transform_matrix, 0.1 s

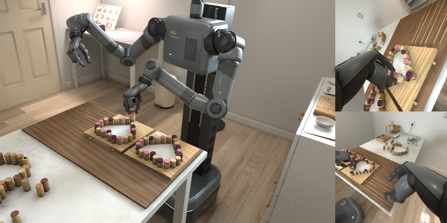R 439 -391 252, -26 43 -87, 94 34 -11, 21, tips 17 21 124, 26 73 125, 6 44 75, -13 40 67. L 427 -28 109, 13 23 -96, -95 31 -5, 8, tips 17 -29 123, 25 -61 125, 6 -45 63, -14 -43 56. Base. Camera 1107 771 675, -67 -58 -47, -68 74 6
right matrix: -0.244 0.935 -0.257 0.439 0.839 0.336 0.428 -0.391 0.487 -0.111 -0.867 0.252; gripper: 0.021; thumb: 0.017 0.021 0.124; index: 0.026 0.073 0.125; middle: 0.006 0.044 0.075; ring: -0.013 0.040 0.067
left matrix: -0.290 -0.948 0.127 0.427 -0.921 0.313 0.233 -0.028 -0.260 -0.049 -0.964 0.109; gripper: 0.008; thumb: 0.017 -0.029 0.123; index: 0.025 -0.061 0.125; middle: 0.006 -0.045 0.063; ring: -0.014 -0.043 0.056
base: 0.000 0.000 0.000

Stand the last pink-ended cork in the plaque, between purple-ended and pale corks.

right matrix: -0.244 0.935 -0.256 0.439 0.839 0.336 0.428 -0.391 0.486 -0.111 -0.867 0.252; index: 0.025 0.073 0.125; ring: -0.013 0.040 0.066
left matrix: -0.290 -0.949 0.127 0.427 -0.921 0.313 0.233 -0.028 -0.260 -0.049 -0.964 0.105; gripper: 0.000; thumb: 0.019 -0.039 0.121; index: 0.024 -0.051 0.122; ring: -0.013 -0.042 0.056
